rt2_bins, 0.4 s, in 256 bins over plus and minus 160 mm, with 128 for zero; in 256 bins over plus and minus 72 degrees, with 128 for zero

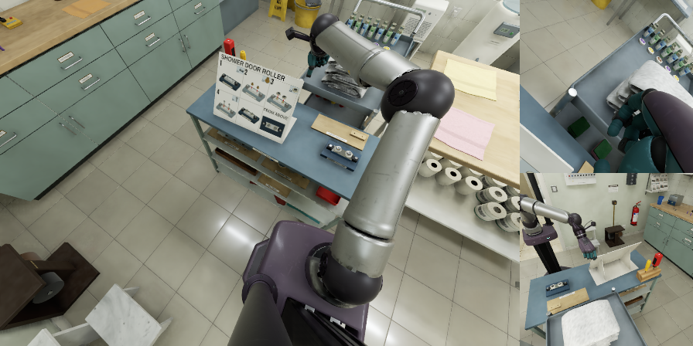R 727 264 1073, 0 0 -100, 100 6 0, 15, tips 18 25 106, 17 68 107, 6 43 74, -10 40 66, -21 39 59. Base. Camera 0 178 1581, 41 17 -90, 39 -92 0

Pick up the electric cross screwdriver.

0 128 128 128 128 128 128 214 128 128 128 128 128 128 128 128 128 128 128 128 128 128 128 139 200 126
